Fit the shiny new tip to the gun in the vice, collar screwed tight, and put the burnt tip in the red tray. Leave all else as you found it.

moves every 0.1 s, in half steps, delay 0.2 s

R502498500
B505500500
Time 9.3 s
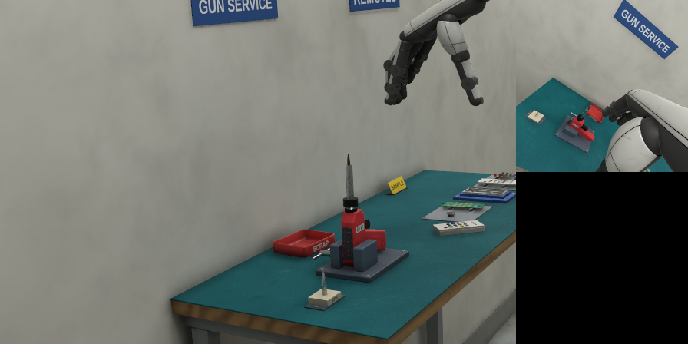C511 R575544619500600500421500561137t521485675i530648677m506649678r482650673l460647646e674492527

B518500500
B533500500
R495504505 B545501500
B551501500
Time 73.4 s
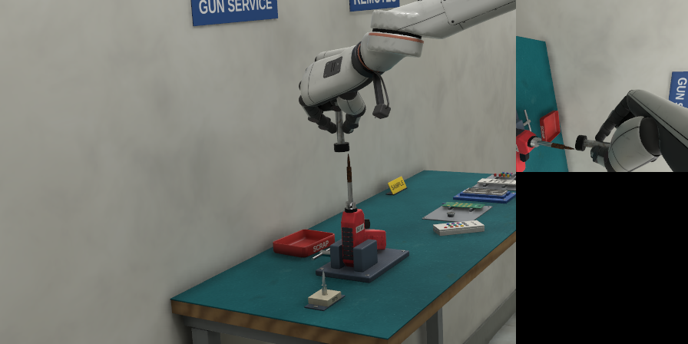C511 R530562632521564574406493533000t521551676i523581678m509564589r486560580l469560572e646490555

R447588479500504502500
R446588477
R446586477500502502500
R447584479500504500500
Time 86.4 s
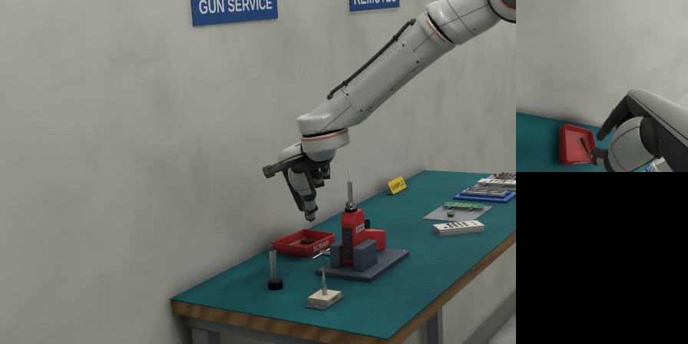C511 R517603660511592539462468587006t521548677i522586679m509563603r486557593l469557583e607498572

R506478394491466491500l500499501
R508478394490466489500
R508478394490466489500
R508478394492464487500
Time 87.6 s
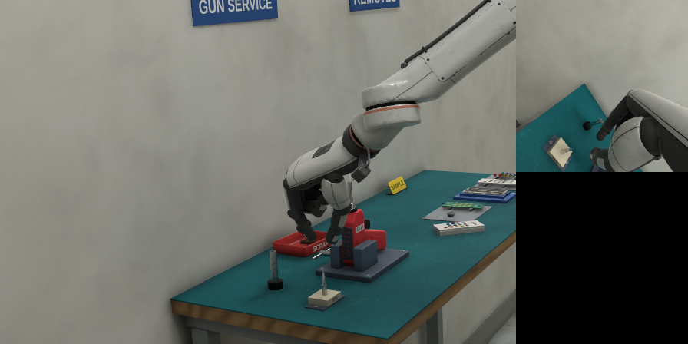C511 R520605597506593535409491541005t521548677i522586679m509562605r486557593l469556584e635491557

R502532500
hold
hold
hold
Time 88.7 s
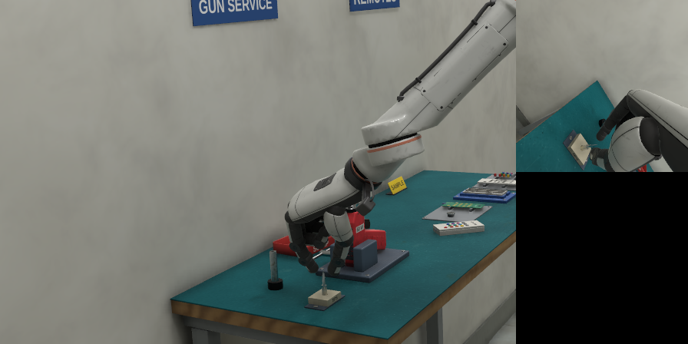C511 R520613597506594534409491540005t521548677i522586679m509562605r486557593l469556584e629491558

R502526502
R500532502
R500530502
R502524502
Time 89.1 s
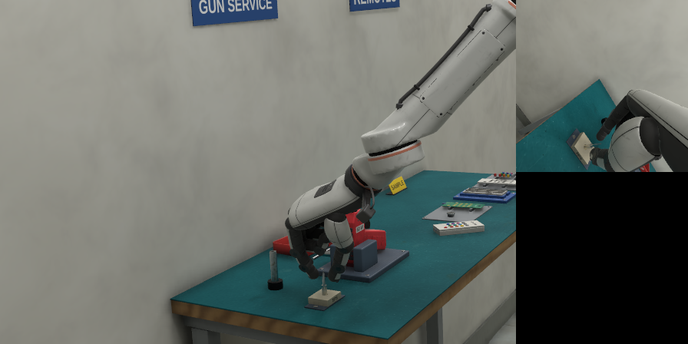C511 R519618597506594534409492540005t521548677i522586679m509562605r486557593l469556584e626492558

R502516502
R502508500
hold
hold
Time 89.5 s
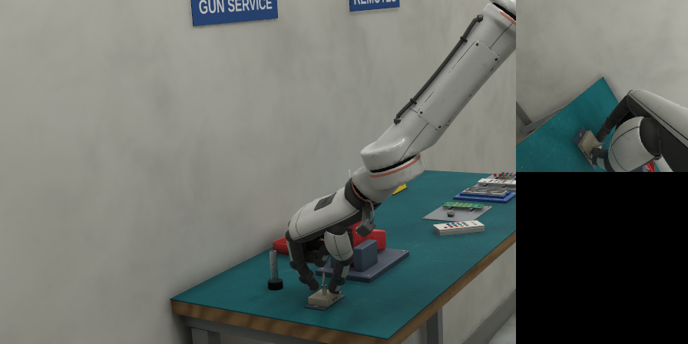C511 R519622597506594534409492540005t521548677i522586679m509562605r486557593l469556584e622492559

hold
R502498502t501505500i501493500
hold
Rt501500500i501493500
Rt500500499i501493499
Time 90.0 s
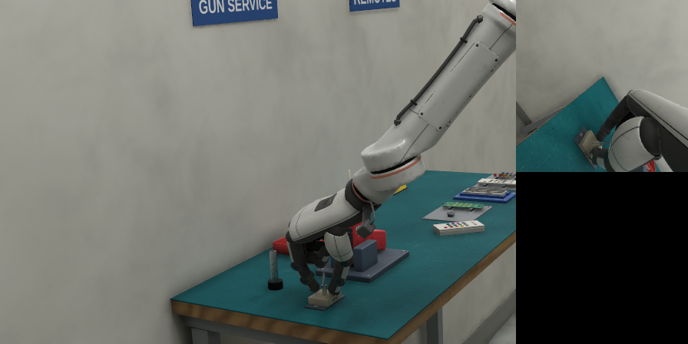C511 R520622597506594534409492540002t521549677i523581679m509562605r486557593l469556584e623492558

Rt500504499i500497499
Rt500507498i500496498m500500497r500500497l501500498
Rm500499495r500500496l501501496
Rr500500496
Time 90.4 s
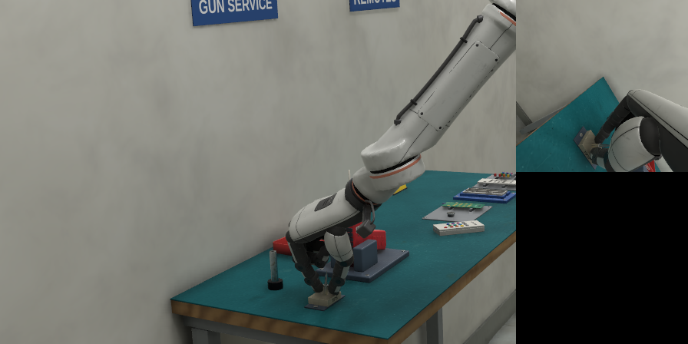C511 R520622597506594534409492540000t521548677i523577678m509562605r486557593l469556584e622492558

R500494500m500500495r500500496l500501496
R500484500m500500496r500501496l500501497
R502476502
R502476502i501496499m500501497r499501498
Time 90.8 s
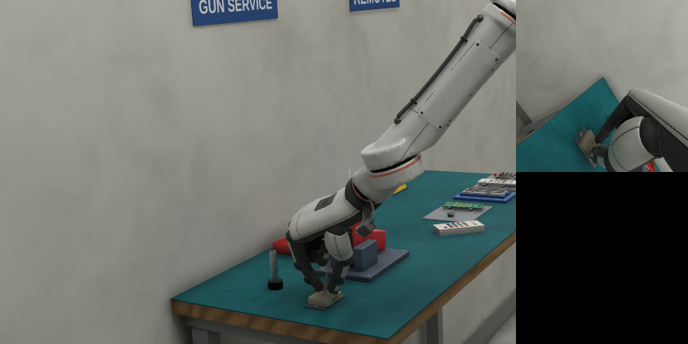C511 R519622597506594534409492540000t521551676i523577678m509561599r486557588l470557579e623492558

R502466502502500500500t501504500i501497499m500501498r499501499
R505448505504500499500m500501499
R510430515511498494500
R518420528521494491500m500500501
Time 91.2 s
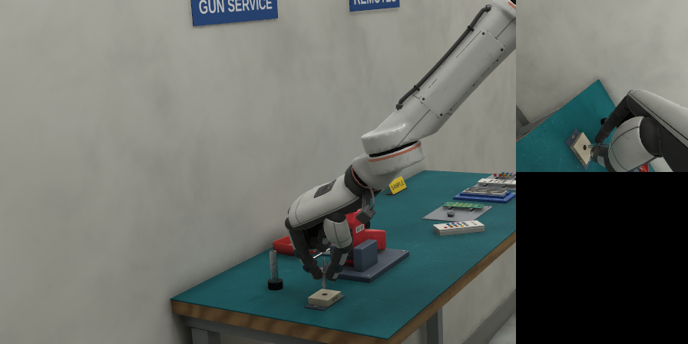C511 R520613597506593536409491540000t521551677i524577678m509562596r486558586l469558578e629491558

R525416537531492488500
R530416542534494485500
R531412546538494485500
R531414548539492487500
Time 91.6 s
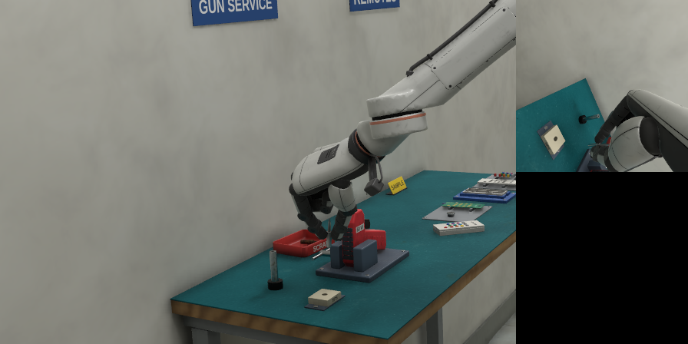C511 R525595606511584554406491533000t521551677i524578678m509562597r486558586l469558578e640490557

R531416548539492487500i500495499m500500499
R531418548539494489500
R529436549533496491500l501500499
R523466551523496493500r500501499
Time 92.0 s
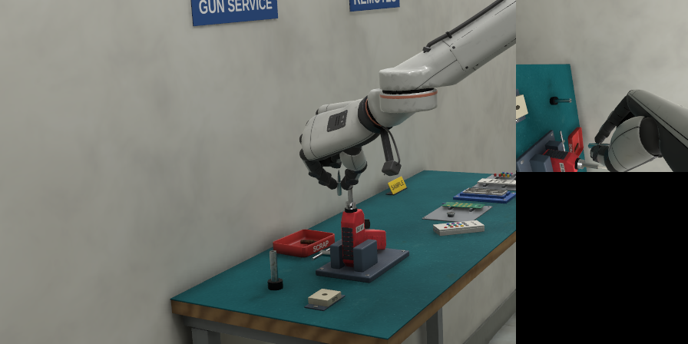C511 R531575617514564576404491525000t521551677i523577678m509562596r486558586l469558578e650491556

R517488548514498496500
R511504537
R507506523504500499500
hold
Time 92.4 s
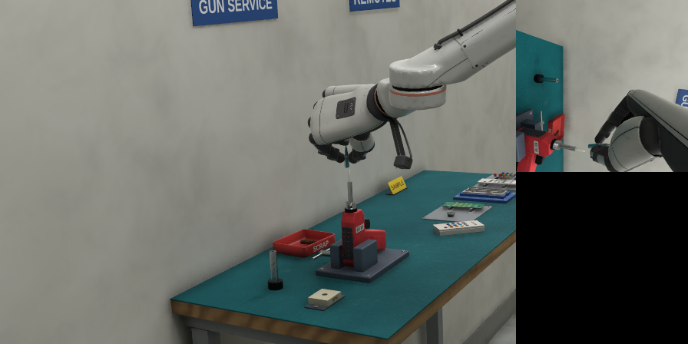C511 R535571627514555582403491523000t521551677i523577678m509562596r486559585l470558577e652491555

R502500502
hold
hold
R500504502
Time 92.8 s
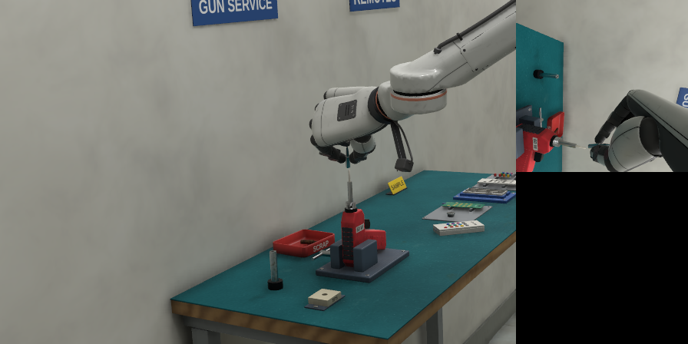C511 R536571628514554583403491522000t521551677i523577678m509562596r486559585l470558577e652491555

R500508502t500504499i501497499m500500501r500500501l500499501
R503508504
R503504506
R503502506
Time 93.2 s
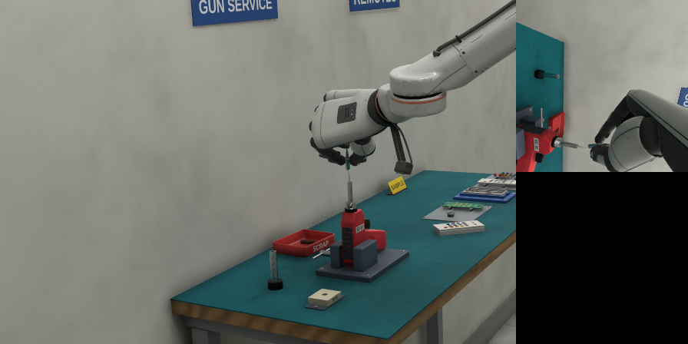C511 R536573629514554583403491522000t521551677i523577678m509562597r486559586l469557578e651491555

R503502506
R503500508
R503500508
R503500506
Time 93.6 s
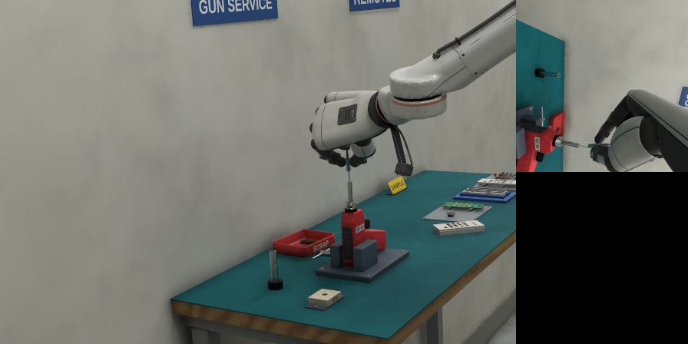C511 R536573630514554583403491523000t521551677i524578678m509562597r486559586l469557578e651491555

R503502506
R503502508
R503500508
R503498506
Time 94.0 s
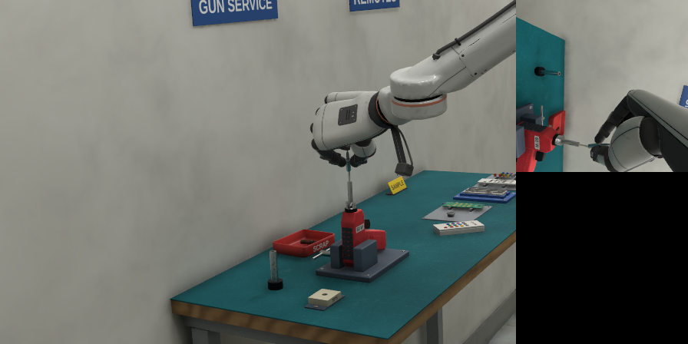C511 R536574631514554583403491522000t521551677i524578678m509562597r486559586l469557578e650491554

R505496505496500501500
R505494509482498504500
R506490513469496506500
R506490513465498509500
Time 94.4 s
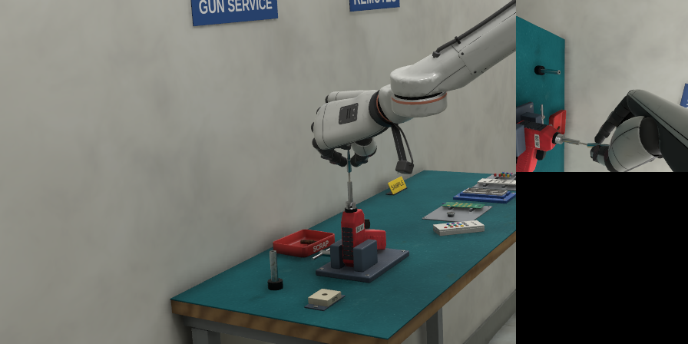C511 R537574633513559580403491522000t521551677i524578678m509562597r486559586l469557578e652491554

R504490512467498509500
R503492510471498508500
R503494510473498508500
R503496510475498508500
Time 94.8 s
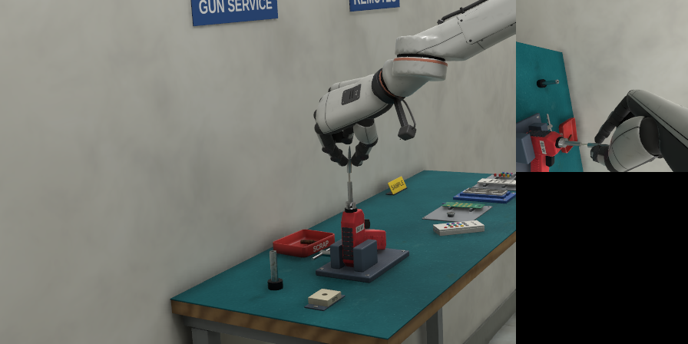C511 R537573634508577564403492523000t521551677i524578678m509562597r486559586l469557578e655492550

R503496510477498507500i500495498m500500499r500500499
R505496509478498505500
R503498508482498504500
R501500504490500503500
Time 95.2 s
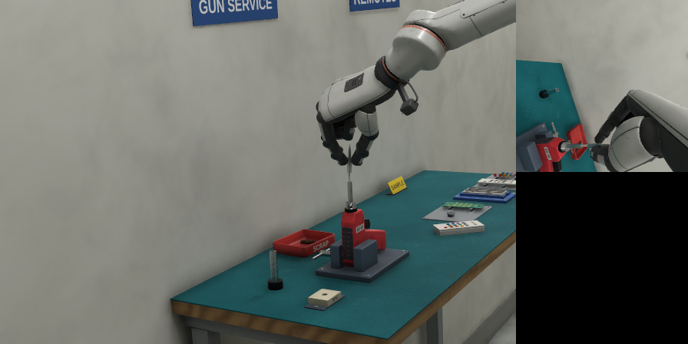C511 R537573636504587550403491522000t521551677i523577678m509563596r486559585l469557578e653492548

R502500502496500503500
R502498500i500497499
hold
hold
